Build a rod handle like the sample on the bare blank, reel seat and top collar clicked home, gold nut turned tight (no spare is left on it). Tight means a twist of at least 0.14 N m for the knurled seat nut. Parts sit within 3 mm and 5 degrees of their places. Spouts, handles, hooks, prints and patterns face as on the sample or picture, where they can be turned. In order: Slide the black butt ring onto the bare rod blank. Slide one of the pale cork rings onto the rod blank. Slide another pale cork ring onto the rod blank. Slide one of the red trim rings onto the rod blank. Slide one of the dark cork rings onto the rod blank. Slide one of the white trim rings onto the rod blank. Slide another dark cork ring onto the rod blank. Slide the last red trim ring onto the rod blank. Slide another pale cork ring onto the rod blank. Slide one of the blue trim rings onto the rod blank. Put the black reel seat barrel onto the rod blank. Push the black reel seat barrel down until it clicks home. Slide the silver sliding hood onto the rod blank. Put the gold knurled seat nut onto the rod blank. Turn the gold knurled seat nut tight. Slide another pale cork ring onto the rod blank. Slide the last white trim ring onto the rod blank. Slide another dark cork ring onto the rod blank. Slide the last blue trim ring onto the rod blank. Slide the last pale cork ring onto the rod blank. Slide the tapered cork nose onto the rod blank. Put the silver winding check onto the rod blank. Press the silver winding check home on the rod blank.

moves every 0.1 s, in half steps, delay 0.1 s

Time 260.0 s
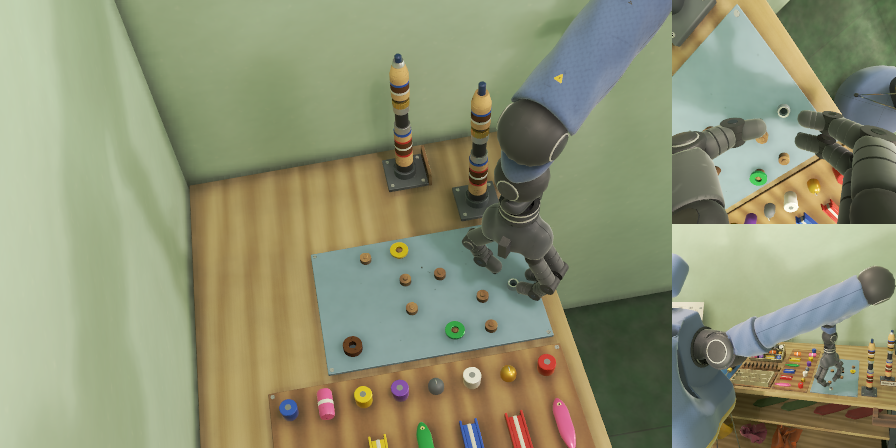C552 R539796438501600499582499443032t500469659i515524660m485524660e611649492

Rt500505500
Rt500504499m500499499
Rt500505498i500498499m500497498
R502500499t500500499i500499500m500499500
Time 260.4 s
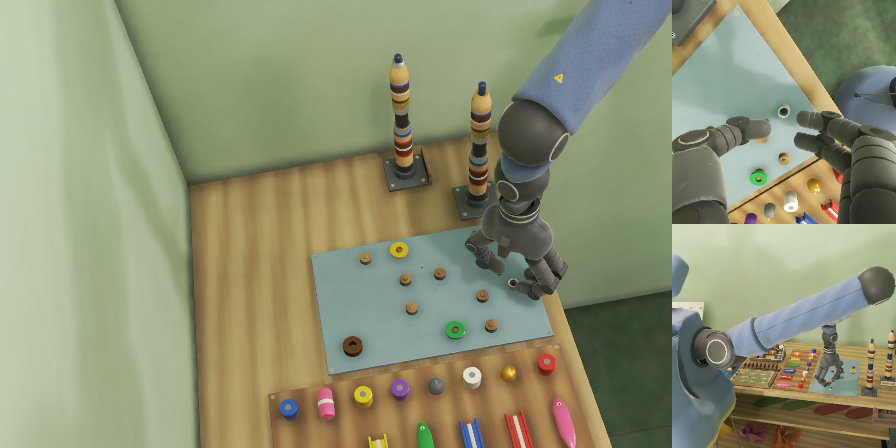C552 R539795438501600499582499443026t500474658i515523660m485523660e611649492

R502510499t500501500i500501500m500501500
R502520499t500500501i500501500
R503526500
R503526500
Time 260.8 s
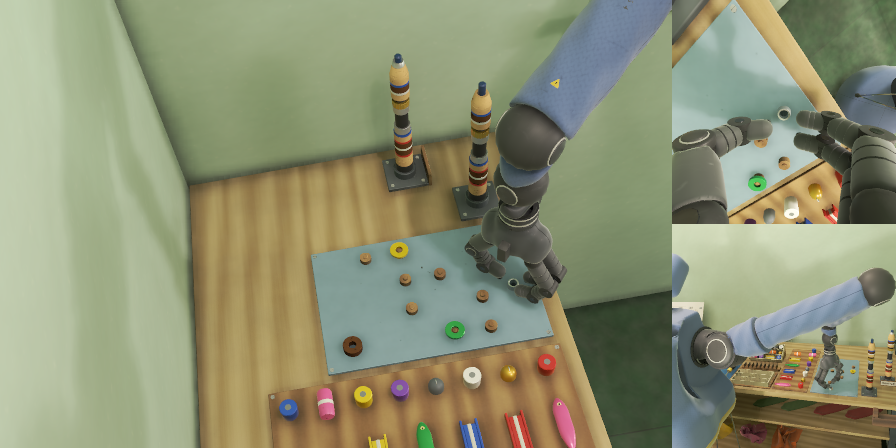C552 R539800439501600499582499443026t500475658i515523660m485523660e609651493

R502522499
R502516499
hold
R503500498
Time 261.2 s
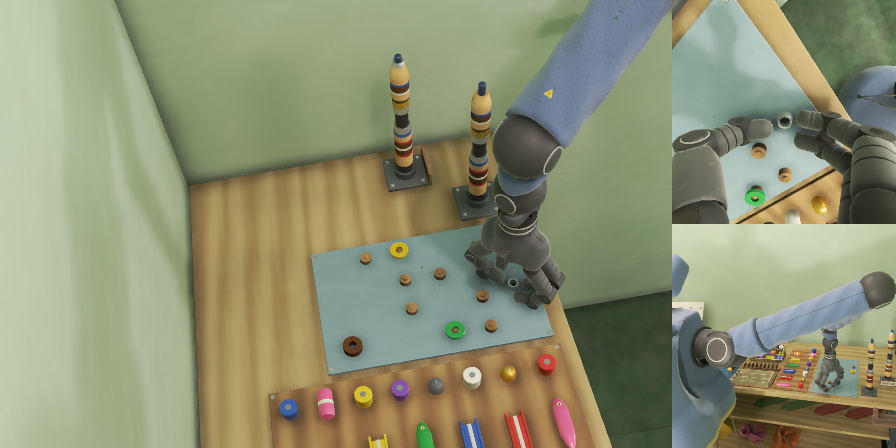C552 R539804439501600499582499443026t500475658i515523660m485524660e608653493

Rt500504500i500496500m500496500
Rt500505500
Ri500496500m500495500
Rt500503500i500495500m500495500
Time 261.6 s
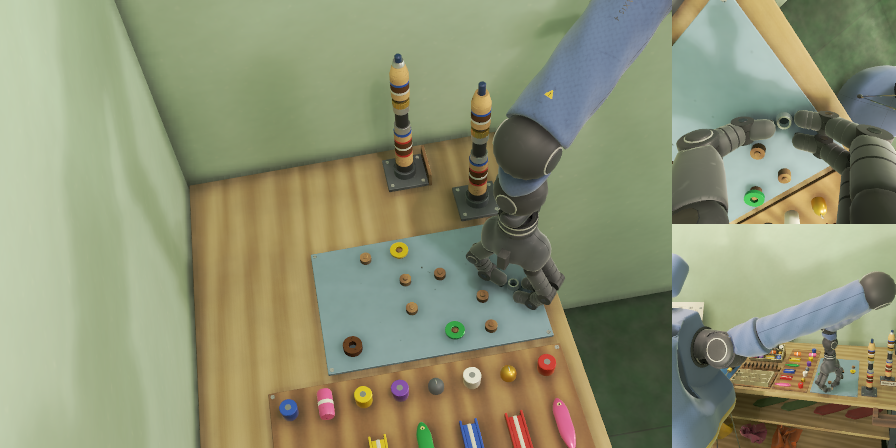C552 R539804439501600499582499443019t500479658i515520660m485521660e608653493

Rt500503500m500495500
Ri500496500m500495500
Rt500503500i500495500m500495500
Rt500498500i500500501m500495500
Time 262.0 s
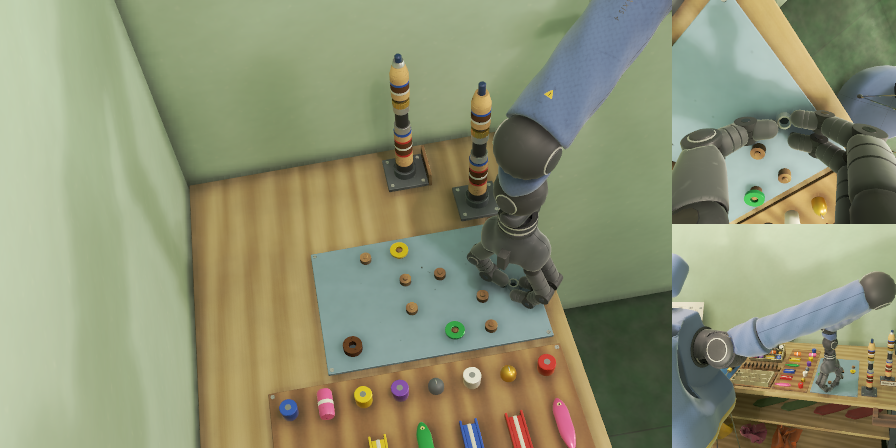C552 R539804439501600499582499443012t500482659i515517660m485515660e608653493

Rm500495500
Ri500501499m500495500
Rm500495500
Rt500503499i500498499m500500499
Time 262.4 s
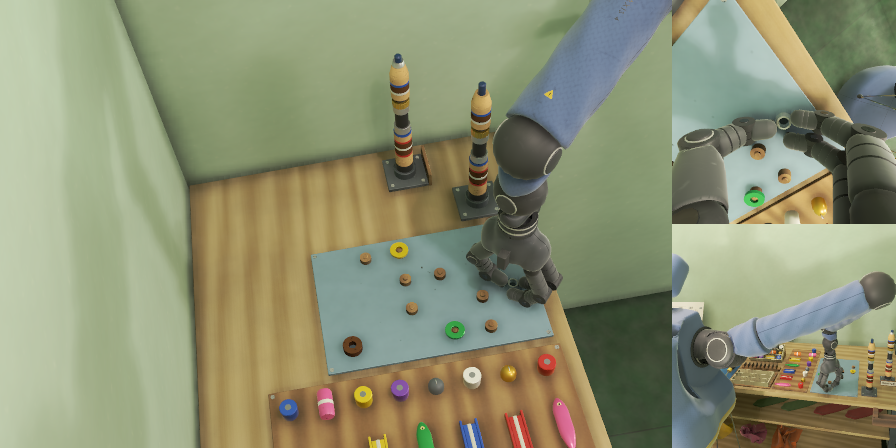C552 R539804439501600499582499443011t500480659i515517660m485509660e608654493

Rt500505498i500496499m500500499
Rt500506500i500495500m500499500
Rt500501500i500499500m500500501
Rt500503499i500498499m500499500
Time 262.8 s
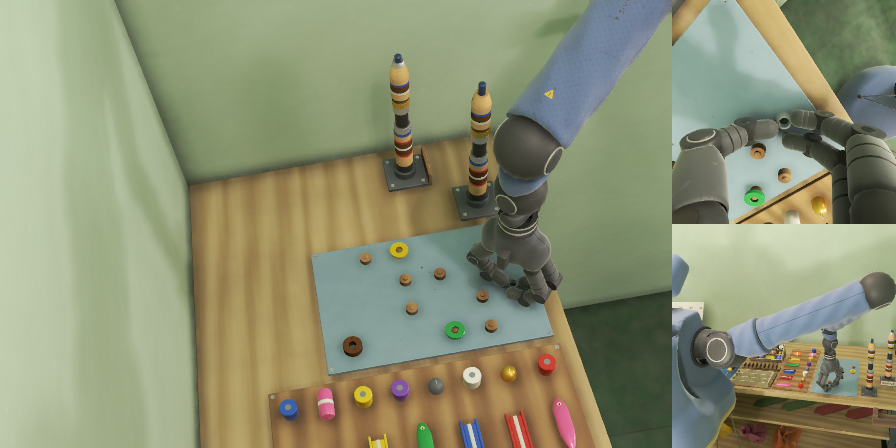C552 R539804439501600499582499443008t500482659i515516661m485508660e608653493

Rt500503498i500497498m500498499
hold
Rt500504498i500495498m500497499
hold
Rm500499500
R500494497
R502478499
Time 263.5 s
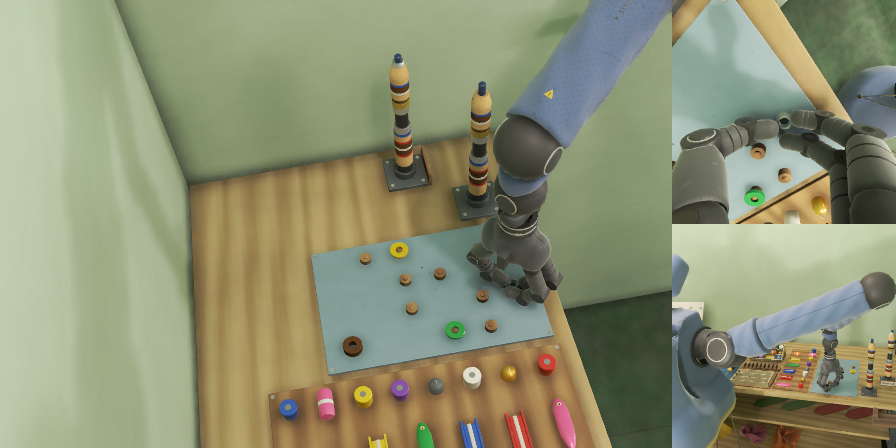C552 R539804439501600499582499443006t500482659i515517660m485505659e608653493

R501458502
R499434511
R496418524
R492408535
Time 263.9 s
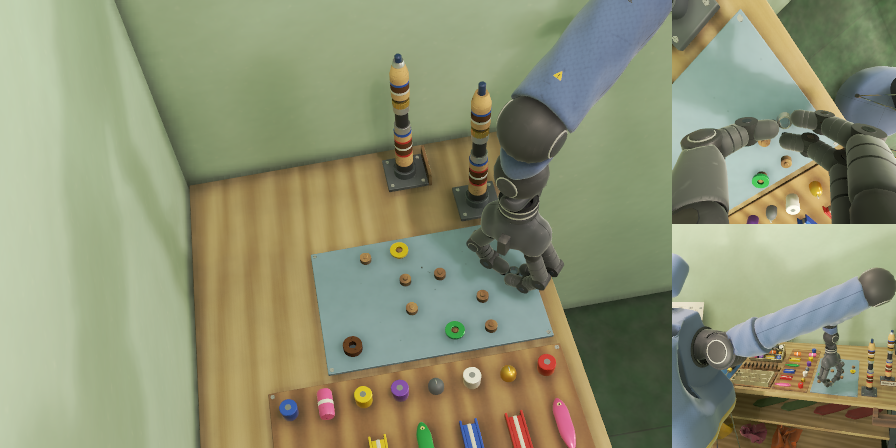C552 R539794441501600499582499443006t500482659i515517661m485505659e613650493

R491406543
R490406546e546452487
R490406546e542450482
R492406545
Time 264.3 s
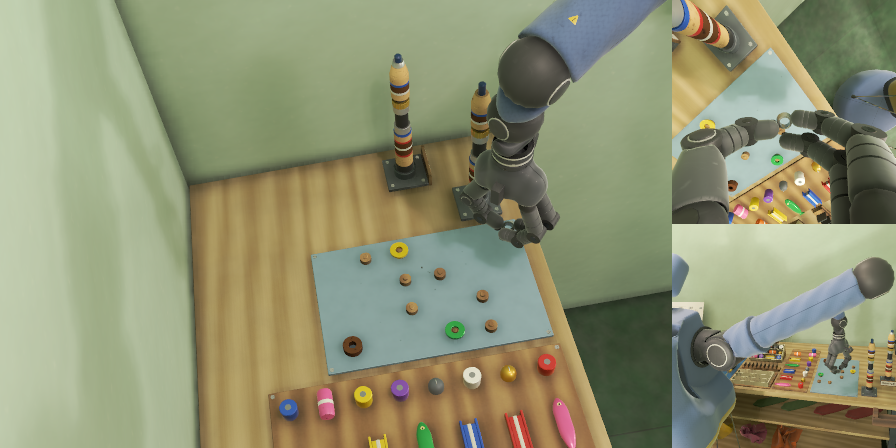C552 R537774450500600499582499443006t500482659i515517661m485505659e624640491

R492406545
R492406545
R493406546
R490406546
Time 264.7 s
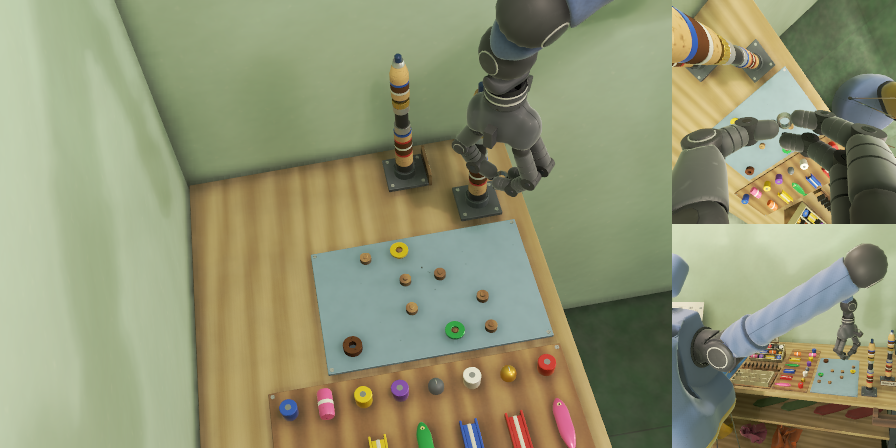C552 R534752462501600499582499443006t500482659i515517661m485505659e635627485

R490406546
R491410547501500502500
R491414553
R490436561
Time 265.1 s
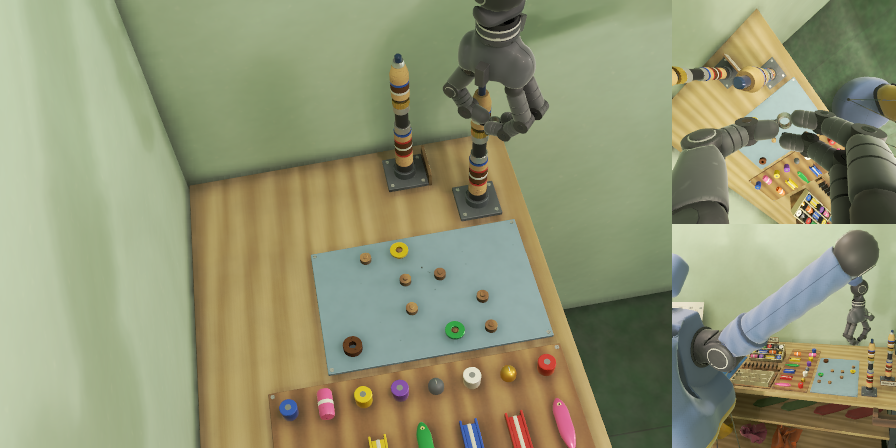C552 R532734471500600499582500443006t500482659i515517661m485505659e639621481

R488460565
R489484554
R494498535
R500500516
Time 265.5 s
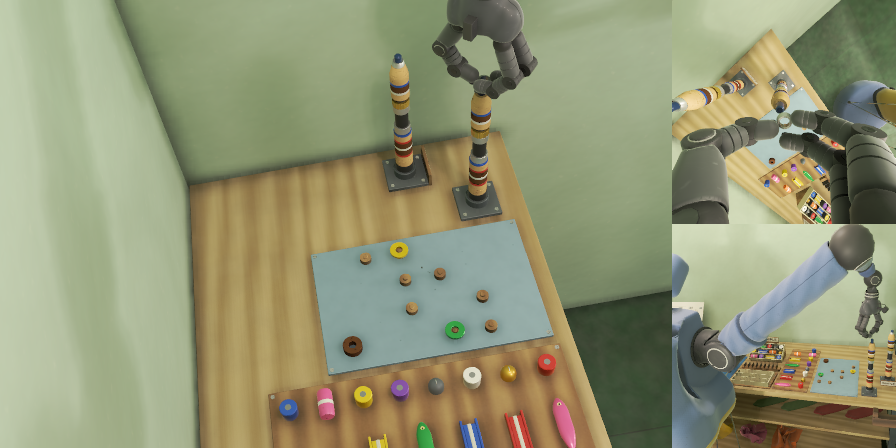C552 R529728484500600499582499443006t500482659i515517661m485505659e638617478

R502498503503500500500
hold
hold
R502508499
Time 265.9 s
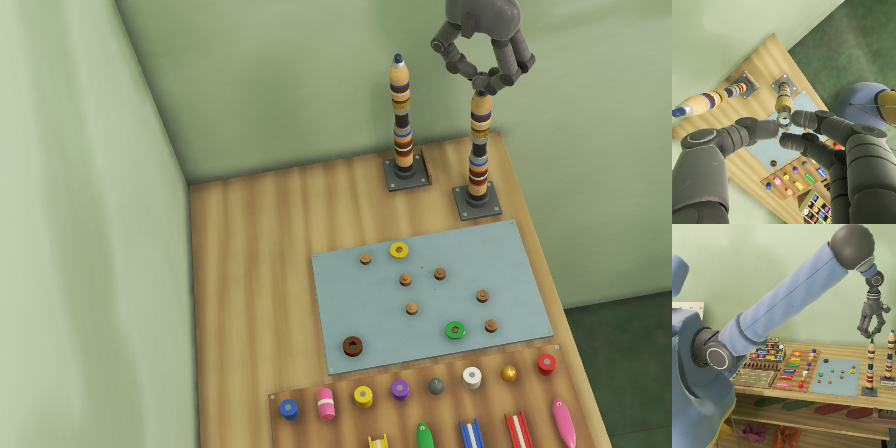C552 R529728485500600500582500443006t500482659i515517661m485505659e638617478

R502520499
R503524498
R503520498
R503520498
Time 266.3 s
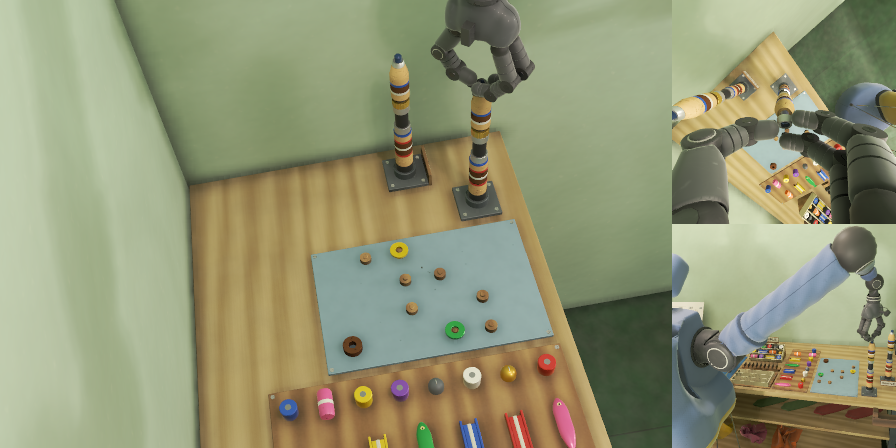C552 R529732486500600500582500443006t500483658i515518660m485505659e637618479

R503528498
R502520499t500504499m500499500
hold
hold
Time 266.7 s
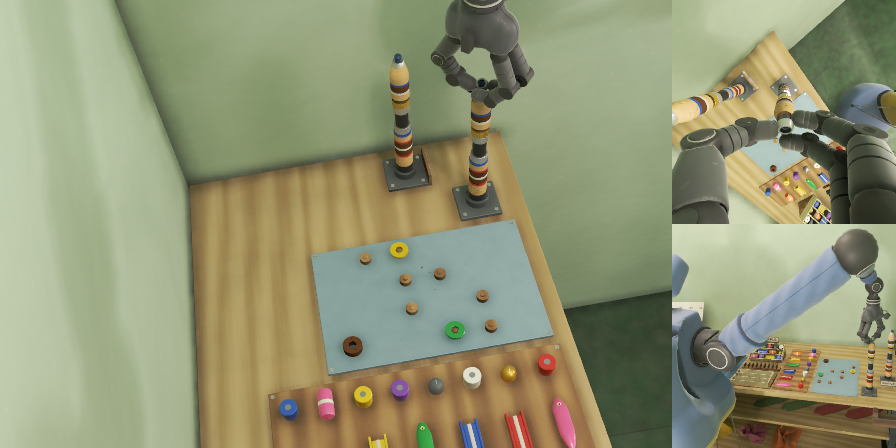C552 R529736486500600500582500443004t500484658i515515660m485505659e636620481

Rt500504499
hold
Rm500499500
Rt500506497i500494498m500496498
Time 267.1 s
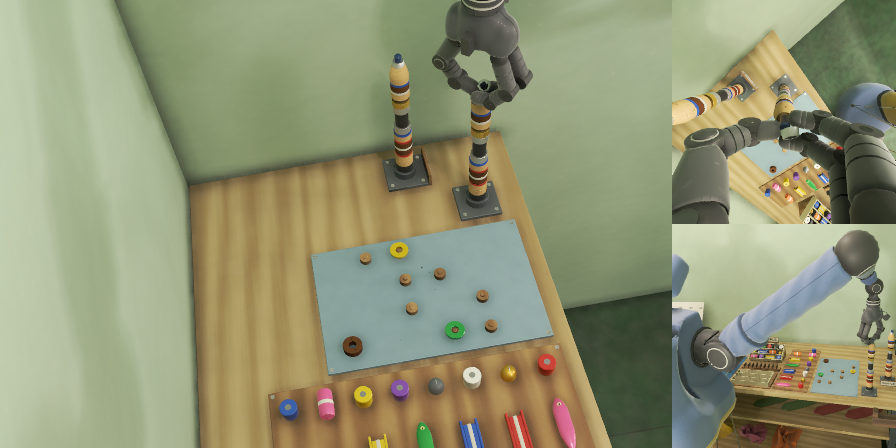C552 R529736486500600500582500443000t500486657i515514659m485504659e636621481

Rt500509495i500491496m500493496
Rt500507496i500492497m500495498
Rt500508496i500490496
R502498496m500497499
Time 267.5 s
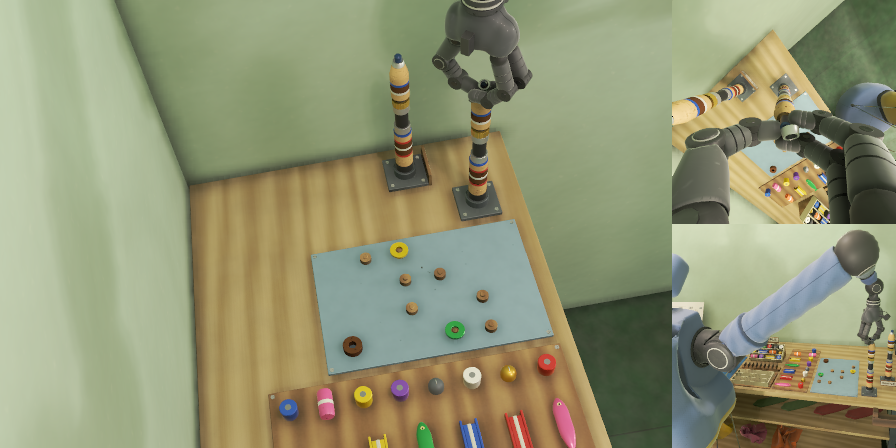C552 R529736486500600500582500443000t500487657i515514660m485500657e636621481

R502502496t500509496
R502508496t500510495i500489495m500496498
R503512498t500512493i500487494m500495497
R503514498t500514492i500485493m500493496
